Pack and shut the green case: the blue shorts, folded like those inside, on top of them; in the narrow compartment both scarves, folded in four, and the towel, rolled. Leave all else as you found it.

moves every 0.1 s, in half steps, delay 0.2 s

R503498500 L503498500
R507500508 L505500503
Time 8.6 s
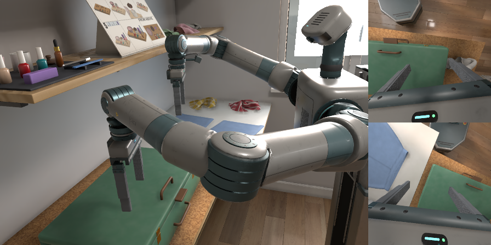C522 R487602534500600500489500401128e538549601 L454619414500600500489500401128e514565355

R514502520502502499500 L509504508500502503500
R524506540503504500500 L517508517501502507500
R535508559504508499500 L526514525502504511496
R546512582506510498500 L533518532503504513500
R556514597506512498500 L539522540505506515495
R563516607507514496500e570518566 L542526543506506516500
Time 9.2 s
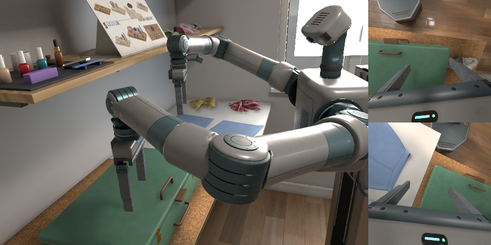C522 R490603539500600501487501401128e541550605 L456621415497600500488500401126e515566353

R565518610509514498500 L545528546504508517500
R567518612509514498500 L545528546504508517500
R567518612509514498500 L545528546504508517496
R565518613509514495500 L543528544504506517500
R565518613509514495500e584526555 L545528546504506517500
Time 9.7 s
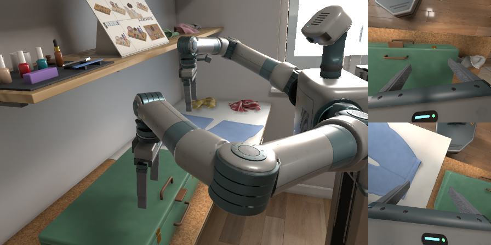C522 R501606559502600506479506403128e555554618 L463626424486599503484501401121e517569350

R565516613509514495500 L545528546504506517500
R567516612509514498500 L545528546506508516495
R567516612509514498500 L545528546506508516500e495510504
R567518612510514497500 L543528544504508517500
R567518612510514497500 L545528546504506517500
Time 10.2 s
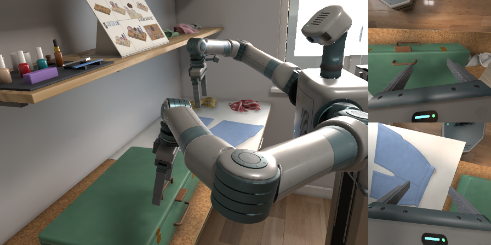C522 R513610582505599511470512405128e573560630 L472632433474596506480501402112e518572349

R567518612510514497500 L546528545504506517496
R567516612510514497500 L546528545506508516500
R565516610510514497500 L545528543504508517500
R565516610509514498500e581534518 L545528543504508517500
R565516610509514498500e583524513 L545528543504506517497
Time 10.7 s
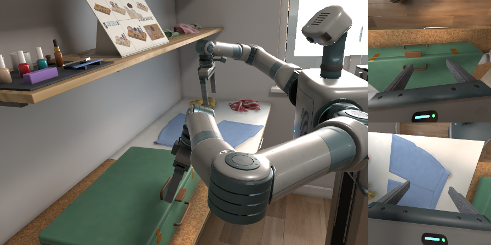C522 R526614604508598516461518410128e590568638 L480638442464593510475501403108e516574351

R562516603507514496500e577518510 L541524541506506516500
R553512586507512496500e563512506 L536520535505506515500
R546510572506510498500e549508502 L530518529505506512500
R535508557506508498500e541504502 L524514522502504509500
R528506545e533504501 L520512517501502507500
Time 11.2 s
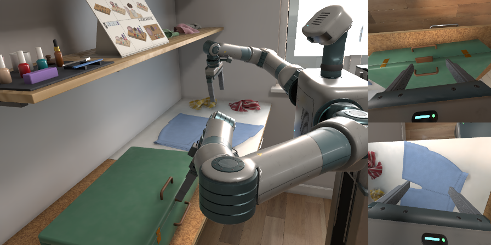C522 R538618626512597520453523415128e607574641 L488643451454587515470500404105e511579356

R519504528504504499500e518500500 L515506511501502504500
R512500514503502500500
hold
hold
hold
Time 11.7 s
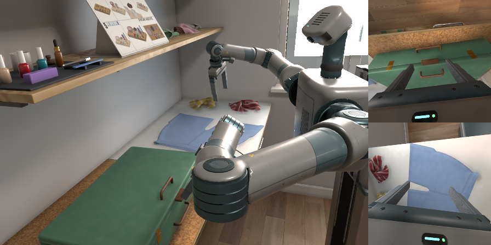C522 R543619635513597522450525417128e613575641 L491646454450585517468500405105e509581360

hold
R502498499
hold
R503496497
R505494496 L503498495
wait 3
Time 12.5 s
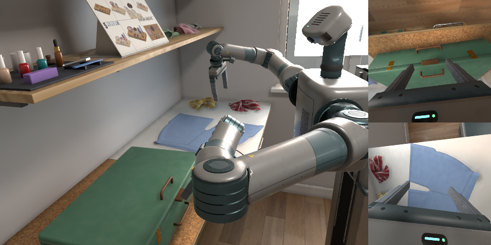C522 R543619635513597522450526417128e614575641 L492646454450585517468500405105e509582360

hold
L500504500500500500496
L496510501500500500491
L490518503
L484526503500500500494
L478532505
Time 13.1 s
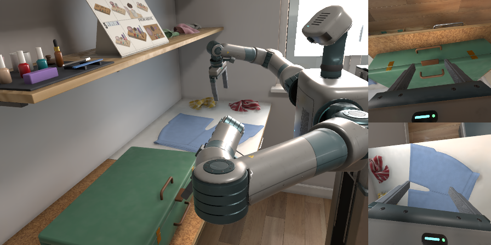C522 R543619635513597522450526417128e614575641 L491646454450585517468500405096e509582360

L475538505501500502496
L477538507
L478536505
L483528504
L487520503e497506505
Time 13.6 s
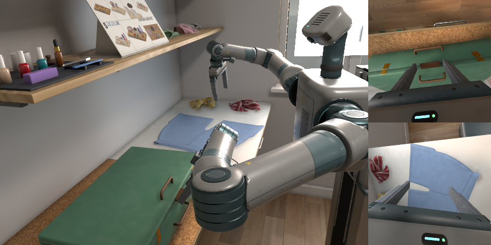C522 R543619635513597522450526417128e614575641 L487653456450585517468500405086e508587361

L493512501e498500504
L497504500500500500497e498498504
hold
hold
hold
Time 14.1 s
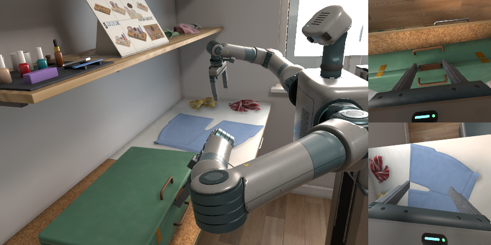C522 R543619635513597522450526417128e614575641 L484657457450585517468500405083e508589362

hold
hold
L500498497500500500494
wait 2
L503498497500500500494
hold
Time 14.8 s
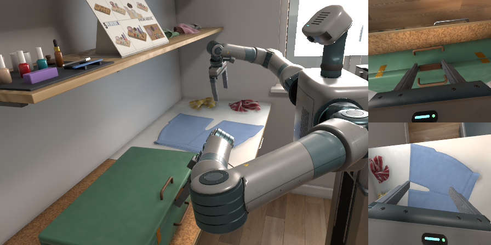C522 R543619635513597522450526417128e614575641 L484657457450585517468500405077e508589362

L503498497500500500494
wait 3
L502498499500500500494
hold
hold
L502496499
L502492499
L502486499
L502482499501500502500
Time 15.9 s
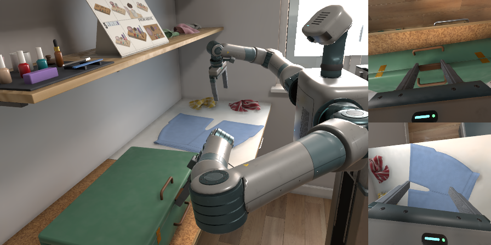C522 R543619635513597522450526417128e614575641 L484657456450585517468500405070e508589362

L500478500
L500476500
L500476500
L500478500
L500484500
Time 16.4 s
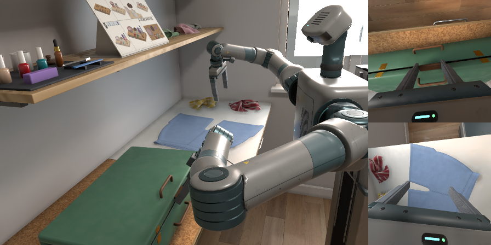C522 R543619635513597522450526417128e614575641 L484654457450585516468499405070e508587362

L500482500
L500480500
L500478500
L500480500
hold
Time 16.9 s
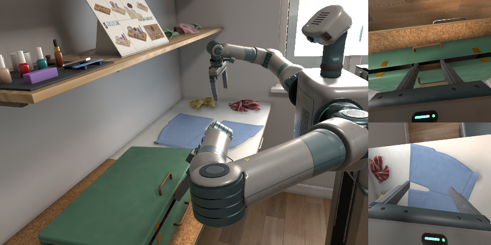C522 R543619635513597522450526417128e614575641 L484651457451586516468499405070e508585362

hold
L502494499
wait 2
L502488499501498504500
L499478498
L497464500
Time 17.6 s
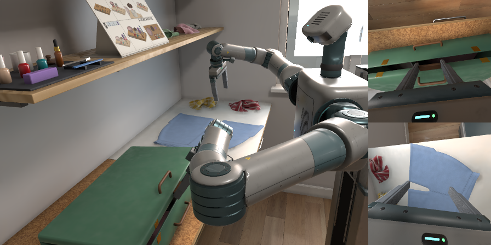C522 R543619635513597522450526417128e614575641 L484649457450585517468500405070e508584361

L496452501
L491440502502498506500e501460502
L489434502
L485428505
L483426504502498506500
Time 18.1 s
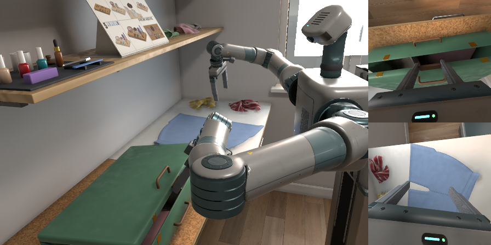C522 R543619635513597522450526417128e614575641 L483642457450585517468500405070e508580361

L481426506
L478426505
L477426507502498506500
L474428507
L472426508503498510500
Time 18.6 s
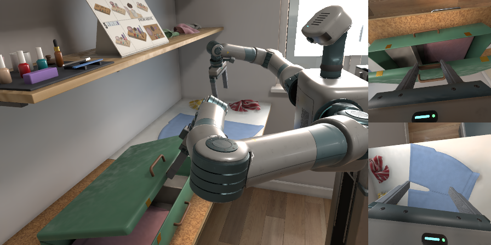C522 R543619635513597522450526417128e614576641 L479629458449585517468500405070e509571362

L471426509505498515500e502468506
L467428510507498518500e504470505
L465428511507498520500e502474506
L462430511507498520500e503478503
L461430513507498520500e501482502
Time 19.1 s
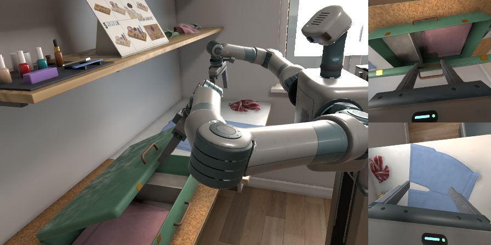C522 R543619635513597522450526417128e614575641 L473615460445581519468500405070e509564363

L458430512508498522500e503482503
L458432512508498522500e501484504
L455434512508498522500e500488506
L454436513507498523500e498490507
L454438513508498522500e498492510
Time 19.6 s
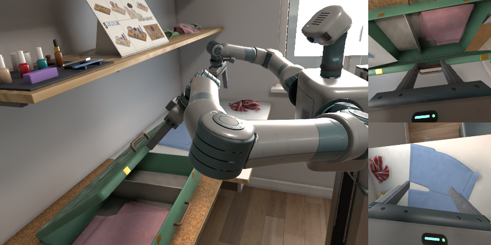C522 R543619635513597522450526417128e614575641 L464603463435573522468500405070e510560364

L449440515508498522500e496494511
L449442515508498522500e495496512
L448444516508498522500e493498514
L449450515508498522500e492502512
L454456513507498520500
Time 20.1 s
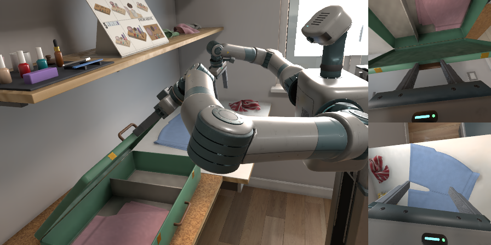C522 R543619635513597522450526417128e614575641 L454592467426563525468500405070e510558365

L464464510506498516500
L474472507505498512500
L484482503502498509500
hold
hold
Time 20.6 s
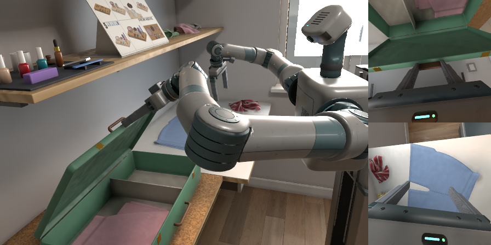C522 R543619635513597522450526417128e614575641 L446585470421554527468500405070e509558367

L502494496501498504500
hold
L502494496502498506500
hold
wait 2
L496490498502496506500
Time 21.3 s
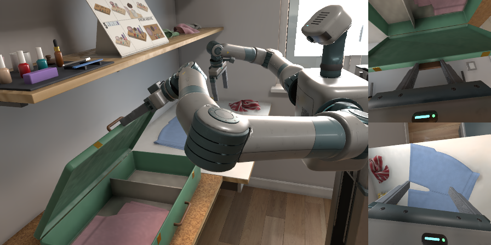C522 R543619635513597522450526417128e614575641 L445585470420553527468500405070e508558367

L489486502503496510500
L475478505505496515500
L464472510507496518500
L451466513507496520500
L443462517507496523500
L439462518508496525500e487512522
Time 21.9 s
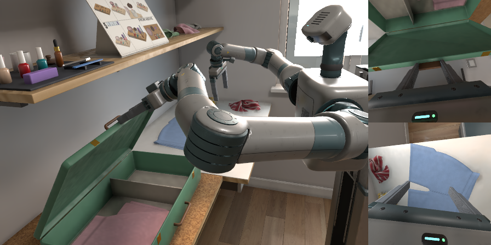C522 R543619635513597522450526417128e614575641 L442582471417548528468500405070e508559368

L435464519508496525500
L432466519509496526500
L432470519508496525500
L432474519508496525500
L430476520507496523500
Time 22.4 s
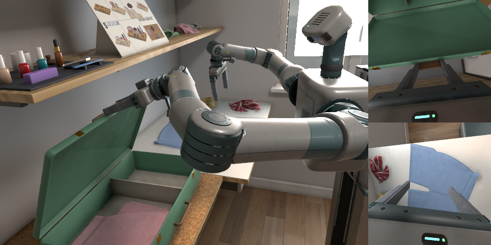C522 R543619635513597522450526417128e614575641 L430576475411535530468500405070e506562372

L430480520507496520500
L429482519507496520500e482522537
L430486520506496519500e481524540
L431488517506496519500
L432490519505496515500
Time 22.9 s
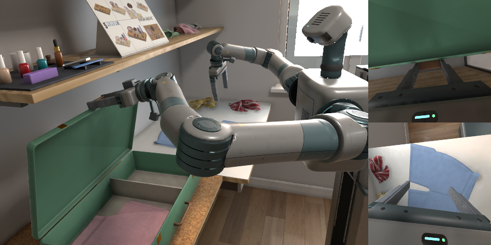C522 R543619635513597522450526417128e614575641 L416571480407520531468500405070e502567377

L432492519505496515500
L435496516503496513500
L442498515503496510500
L454500511502496509500
L466500506
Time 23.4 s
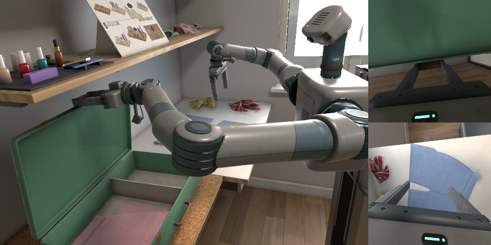C522 R543619635513597522450526417128e614575641 L402569484406510532468500405070e499572384

L480500501501496504500e496502520
Le498498513
L496500495
hold
hold
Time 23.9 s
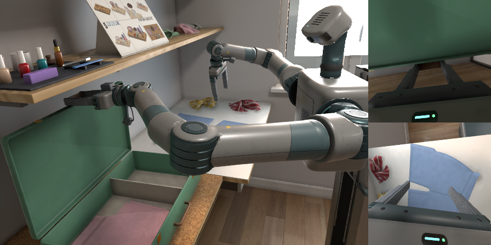C522 R543619635513597522450526417128e614575641 L396569487406507532468500405070e497573389

hold
L496500495
L492502497
L489502499
L486502499
L486502499
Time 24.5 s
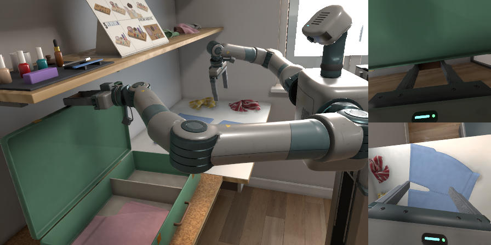C522 R543619635513597522450526417128e614575641 L395569487405507532468500405070e497573389

L484502500
L484502500501496504500
L484502500
L486502499
L486502499
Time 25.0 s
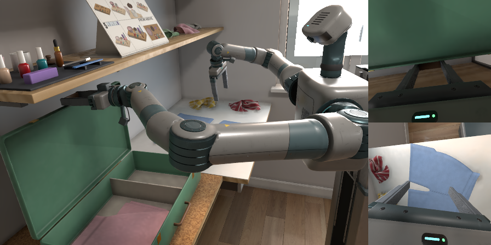C522 R543619635513597522450526417128e614575641 L392569488405506532468500405070e497573391

L486502499
L483502499
L483504499
L484504500
L486504499
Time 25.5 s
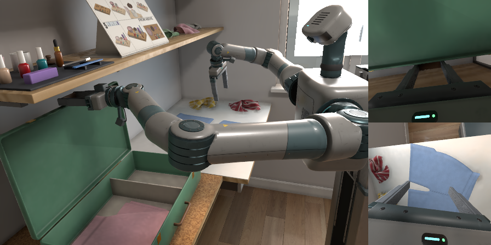C522 R543619635513597522450526417128e614575641 L389569489405505532468500405070e496574393

L486504499
L486504499
L483504499
L483504499
L483504499
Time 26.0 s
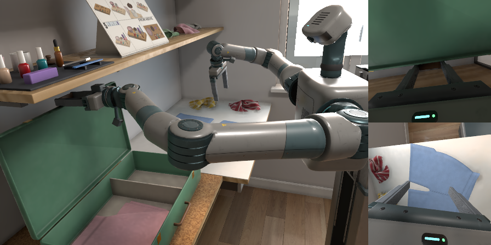C522 R543619635513597522450526417128e614575641 L386569490405505532468500405070e496575396

L486504499
L486504499
L486504499
L486504499
L486504499
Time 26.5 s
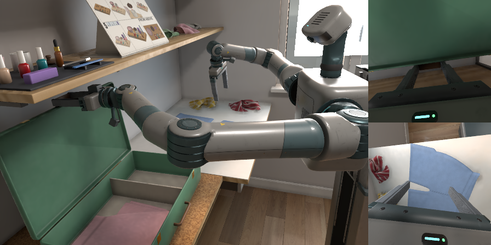C522 R543619635513597522450526417128e614575641 L383570491405505532468500405070e495575399

L486504499
L486506499
L485506497
L485506497
L485506497500496503500
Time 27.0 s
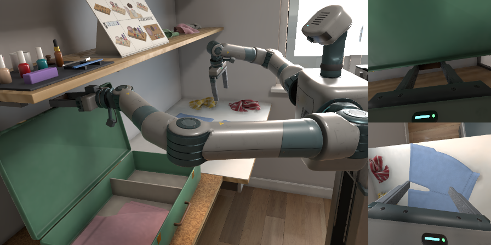C522 R543619635513597522450526417128e614575641 L381570492405505532468500405070e495576401

L485506497
L486506499e500498521
L486506499e498498525
L485506497e498502525
R500498497 L483506499e500510524
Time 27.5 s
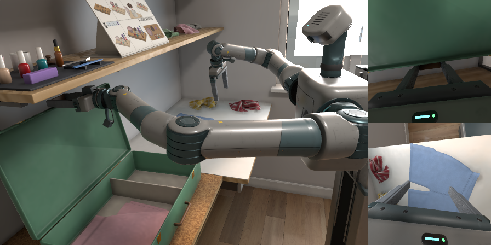C522 R543619635513597522450526417128e614575641 L378571493405506532468500405070e494576404

L483508499501496504500e498510525
L483508499e497516527
L502498496503498503500
L503500495
hold
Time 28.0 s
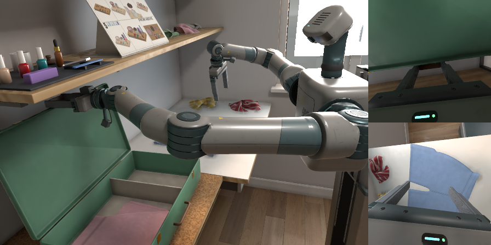C522 R544619635513597522450526417128e614575641 L376571493405506532468500405070e494574407

L500500494501498502500
hold
hold
L503496497501498504500
hold
hold
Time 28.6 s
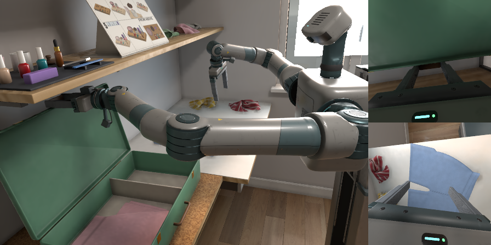C522 R543619635513597522450526417128e614575641 L376571493405505532468500405070e494575406

hold
L503496497501498504526
L502498496500500500500
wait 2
L503498497
hold
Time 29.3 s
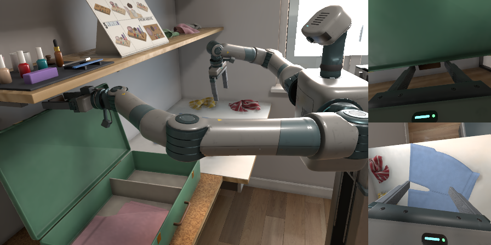C522 R543619635513597522450526417128e614575641 L376571493405505532468500405096e494575406

hold
L516502491500500500503
L531504484499500498505
L557506475
L579508466499500498506e510500431
L601512458
L615518456499500496505
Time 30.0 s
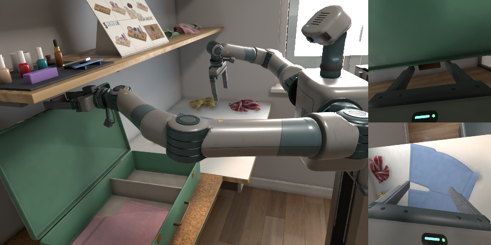C522 R543619635513597522450526417128e614575641 L380571492405505531469500405101e495575402

L623524453496500493500e521502408
L627530452495502488505e525492410
L629538448494502481500e530480411
L635520445493500480505e532468417
L642522444492500475500e533466425
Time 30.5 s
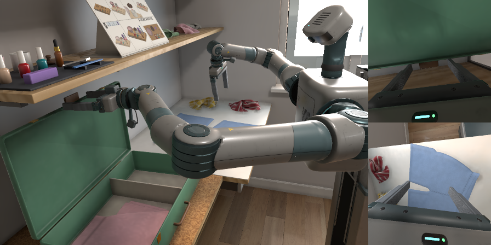C522 R543619635513597522450526417128e614575641 L401572484405508531469500405116e498575385

L643528443491500474505e534466432
L635538442489500472500e533470437
L623542444489500472500e531474444
L612548446488500468500e529472451
L600548448489500465500e529468460
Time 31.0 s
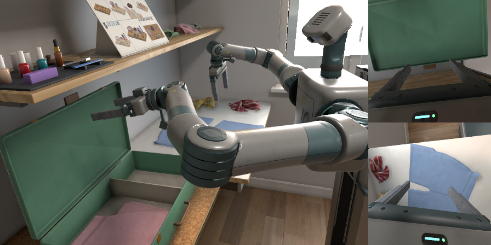C522 R543619635513597522450526417128e614575641 L428578474408523530469500405126e505569369

L590552449487500461500
L582554451485500458500
L575558452485500455500
L570560453484500453500
L567564453484500453500
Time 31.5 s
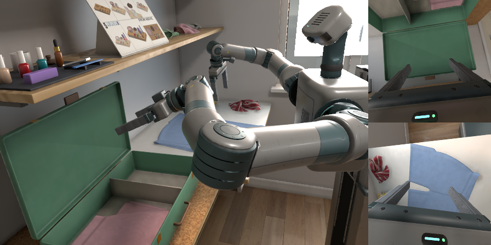C522 R543619635513597522450526417128e614575641 L447588464416546528469500405126e511563361

L566564454484500453500
L562562455484500453500
L560560456485500455500e508492491
L560558459485500455500
L560556459485500455500
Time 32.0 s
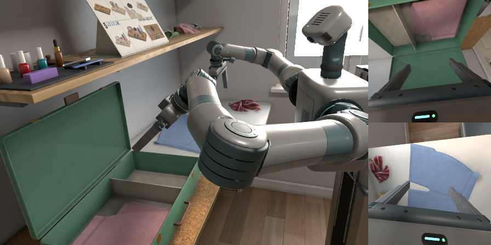C522 R543619635513597522450526417128e614575641 L460600455434572521469500405126e514561357

L558554461484500453500
L558552461484500453500
L557552462485500455500
L554550464485500455500
L549546468486500459500
